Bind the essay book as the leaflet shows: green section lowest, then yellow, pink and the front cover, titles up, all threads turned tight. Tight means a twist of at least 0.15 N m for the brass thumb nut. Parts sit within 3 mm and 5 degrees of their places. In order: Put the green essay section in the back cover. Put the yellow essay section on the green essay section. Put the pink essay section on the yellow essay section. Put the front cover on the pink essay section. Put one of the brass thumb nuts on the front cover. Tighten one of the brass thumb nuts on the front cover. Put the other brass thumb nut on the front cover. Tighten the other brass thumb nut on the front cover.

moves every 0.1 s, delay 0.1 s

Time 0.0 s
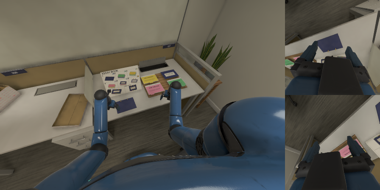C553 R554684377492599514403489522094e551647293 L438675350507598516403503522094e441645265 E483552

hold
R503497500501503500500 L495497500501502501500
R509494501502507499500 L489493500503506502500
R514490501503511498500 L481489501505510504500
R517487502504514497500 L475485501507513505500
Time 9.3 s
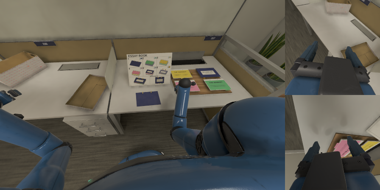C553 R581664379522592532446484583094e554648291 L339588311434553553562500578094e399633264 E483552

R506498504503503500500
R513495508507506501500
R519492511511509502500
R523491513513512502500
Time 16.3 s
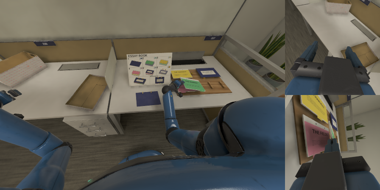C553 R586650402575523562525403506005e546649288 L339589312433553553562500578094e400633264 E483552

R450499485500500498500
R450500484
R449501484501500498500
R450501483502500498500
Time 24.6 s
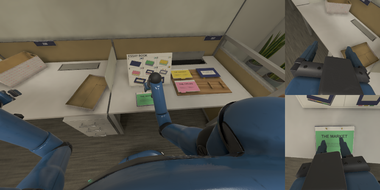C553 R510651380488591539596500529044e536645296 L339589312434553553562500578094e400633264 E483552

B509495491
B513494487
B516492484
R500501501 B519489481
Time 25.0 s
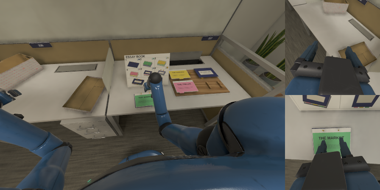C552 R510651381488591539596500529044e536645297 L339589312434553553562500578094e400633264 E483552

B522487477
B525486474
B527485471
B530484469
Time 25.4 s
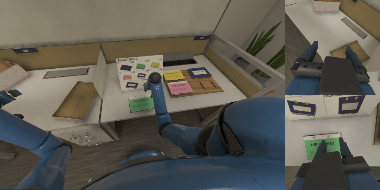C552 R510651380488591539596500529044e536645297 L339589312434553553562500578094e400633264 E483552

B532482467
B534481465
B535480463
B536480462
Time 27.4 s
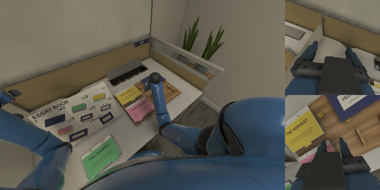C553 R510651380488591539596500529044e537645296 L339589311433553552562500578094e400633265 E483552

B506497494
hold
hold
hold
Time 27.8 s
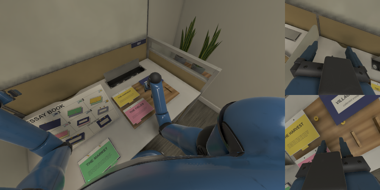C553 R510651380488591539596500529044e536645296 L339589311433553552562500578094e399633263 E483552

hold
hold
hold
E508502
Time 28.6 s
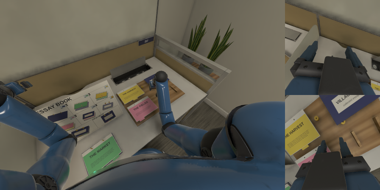C554 R527650379493591540598500519044e543644292 L349588329440553560570500571094e404632275 E490554

E626532
E618530
E596524
E561516
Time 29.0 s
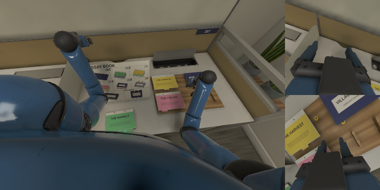C562 R596648348514591538594500467044e568642265 L418586394477553582596500526094e438630320 E520562

hold
hold
hold
hold
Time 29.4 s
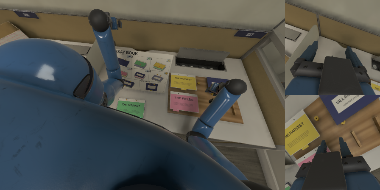C565 R618647327521591535586500448044e572641251 L453585408495553585600500506094e457629332 E532565

hold
hold
R498505504500497504503
R497512509501495508508
R496516513501493511500
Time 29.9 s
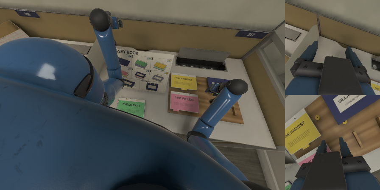C565 R618648327518592535586502450044e573641251 L453585409495553585600500506094e457629332 E532565

R494518515502492514514
R492516515503492516500
R492514513504493517505
R493511511505494516500
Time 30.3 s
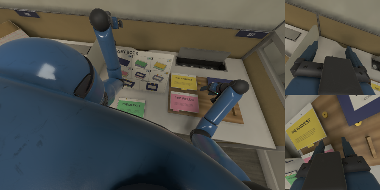C565 R614657334492592539589524461063e577639253 L453585409495553585600500506094e457629332 E532565

R493509510505495516505
R493506510505495517500
R494503509506496517505
R495500508507497516500
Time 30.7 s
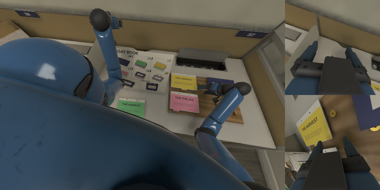C565 R611660339466583543582549471073e582636255 L453585409495553585600500506094e457629332 E532565

R497498507507498516505
R499496506507499516500
R500494505508500516505
R502492505508500516500
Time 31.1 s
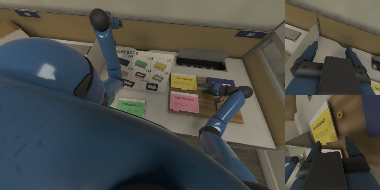C565 R610659342446567550568571479083e587634255 L453585409495553585600500506094e457629332 E532565

R504490505508501516505
R506488504508502516500
R507487503508503516504
R508487503509503515500
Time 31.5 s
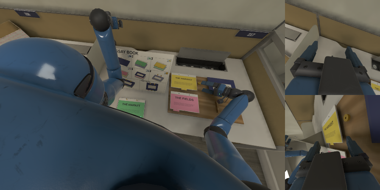C565 R612655344432545558547587488092e593631255 L453585409495553585600500506094e457629332 E532565

R508489504508504514500
R503497507505503510500
R496504509503502505500
R495505507502501502500
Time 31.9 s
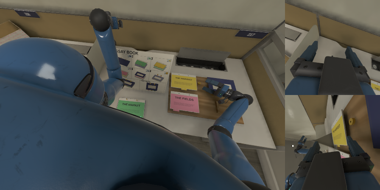C565 R614652347429526565530595495092e596629256 L453585409495553585600500506094e457629332 E532565

R497503503
hold
hold
hold
R494505505500500501500
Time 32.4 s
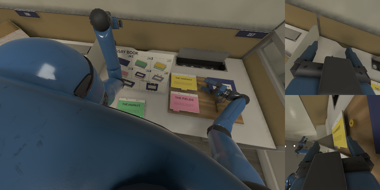C565 R613653348429525566529595496092e596629256 L453585409495553585600500506094e457629332 E532565

R489510510
R487510512
R487509512
R488507511
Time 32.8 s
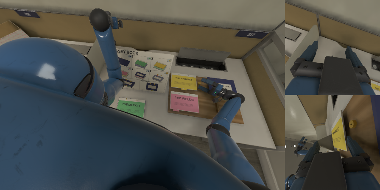C565 R609656351429524566529596496092e595629258 L453585409495553585600500506094e457629332 E532565

R489505510500501500468
R494501506
R499497501500500500460
R501494499500500500460
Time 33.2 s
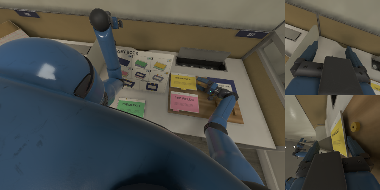C565 R605659355429524566528596496092e593629260 L453585409495553585600500506094e457629332 E532565

R502493500500500500460
R501495500
hold
R500500500500500500460
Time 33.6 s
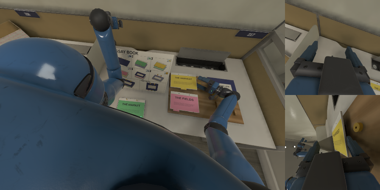C565 R606656355429524566529596496084e593629260 L453585409495553585600500506094e457629332 E532565

R500500500500500500460
R500499500500500500460
R499499499500500500460
R499500500500500500463
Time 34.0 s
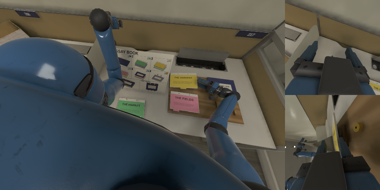C565 R606656355429524566528596496037e593629260 L453585409495553585600500506094e457629332 E532565

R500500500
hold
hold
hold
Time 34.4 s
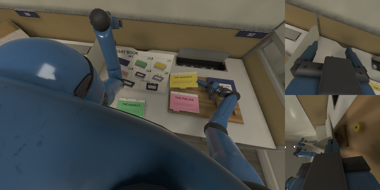C565 R605656355429524566529596496005e593629260 L453585409495553585600500506094e457629332 E532565

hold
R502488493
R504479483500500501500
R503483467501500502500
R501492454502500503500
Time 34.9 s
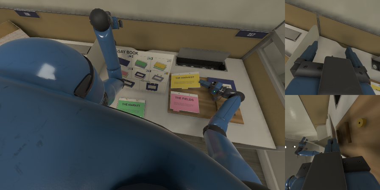C565 R607651350429524566528596495007e592631257 L453585408495553585600500506094e457629332 E532565

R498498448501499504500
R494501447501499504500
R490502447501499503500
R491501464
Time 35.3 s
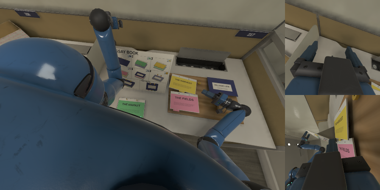C565 R605650327428520567524597497000e585640243 L453585409495553585600500506094e457629332 E532565

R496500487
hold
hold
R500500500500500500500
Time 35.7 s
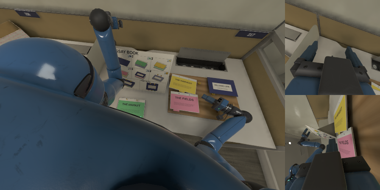C565 R604650321427519566523597497000e581643237 L453585409495553585600500506094e457629332 E532565

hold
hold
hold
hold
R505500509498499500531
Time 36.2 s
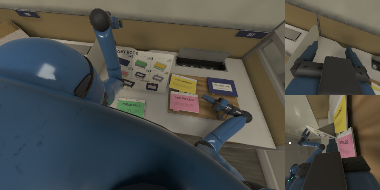C565 R604650321428519566523597497000e581643237 L453585409495553585600500506094e457629332 E532565

R511500518497498499540
R515500527496497499540
R517500534494497499540
R516499536494497498540
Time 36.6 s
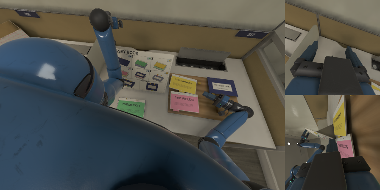C565 R608650329426522563524597494000e587639244 L453585409495553585600500506094e457629332 E532565

R511500534495497498540
R502503525496498499540
R495505515498499499540
R494504507499500499536
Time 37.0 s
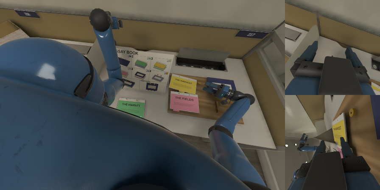C565 R612651343423528558526596488058e597628256 L453585408495553585600500506094e457629332 E532565

R497501503
hold
hold
hold
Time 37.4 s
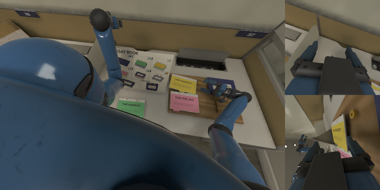C565 R611652345423529557527595487094e597628258 L453585409495553585600500506094e457629332 E532565

R495505504
R489510508
R486511509501499500500
R487510509
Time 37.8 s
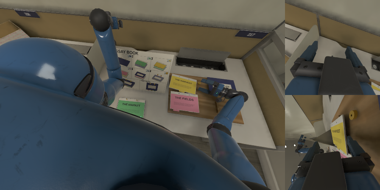C565 R607655347423529557527595487094e595628259 L453585409495553585600500506094e457629332 E532565

R487508510500500500500
R488505509500500500466
R493499505
R498493501500500500460
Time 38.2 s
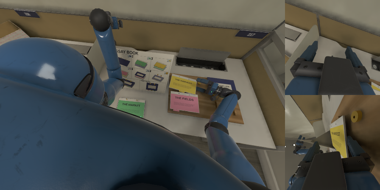C565 R602658351423529557527596488094e593628260 L453585409495553585600500506094e457629332 E532565

R500488500500501500460
R500486500500500500460
R500490500500500500464
hold
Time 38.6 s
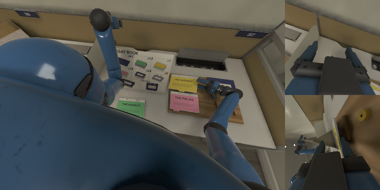C565 R602653351423529557527596488054e592629260 L453585409495553585600500506094e457629332 E532565

hold
R500500499500500501460
R500500499500500500469
R500499500500500500500
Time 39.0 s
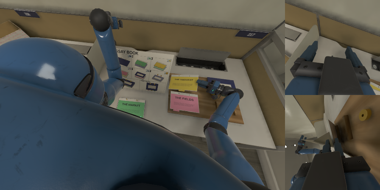C565 R602653351423529557526596487010e592629260 L453585409495553585600500506094e457629332 E532565

hold
R500499500
hold
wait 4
R500498499
